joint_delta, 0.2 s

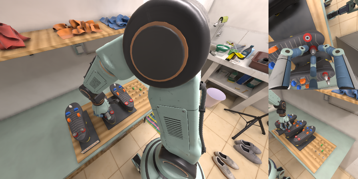R joints -23 10 121 -4 42 -103, 354 152 177, 0 0 -100, -62 78 0, 32, tips 0 -24 146, 21 12 147, -21 12 146. Torso joints 285. Base. Camera 35 163 714, 53 -40 -75, -60 -80 0

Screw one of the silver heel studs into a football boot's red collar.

R500500500500500503495t500504500i496498500m504498500 B500500500
